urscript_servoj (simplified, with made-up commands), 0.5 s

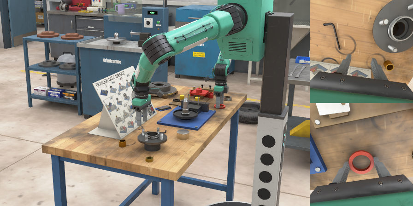R joints 51 60 -121 126 26 -59 93, 229 -280 14, -1 0 -100, -1 -100 0, 65. L joints 67 64 -107 111 64 -59 55, 438 349 87, 0 -1 -100, 1 100 -1, 54. Torso joints 877. Base. Camera -408 2125 806, 38 -87 -30, -92 -40 0
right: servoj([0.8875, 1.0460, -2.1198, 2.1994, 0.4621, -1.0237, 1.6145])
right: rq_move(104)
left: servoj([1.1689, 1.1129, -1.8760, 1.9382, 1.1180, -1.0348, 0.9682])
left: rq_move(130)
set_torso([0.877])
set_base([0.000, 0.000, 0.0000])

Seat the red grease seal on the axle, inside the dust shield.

right: servoj([0.8887, 1.0469, -2.1198, 2.2004, 0.4634, -1.0241, 1.6136])
right: rq_move(127)
left: servoj([1.1611, 1.1882, -1.8400, 1.6916, 1.3016, -0.9539, 0.6004])
set_base([0.000, 0.000, 0.0002])
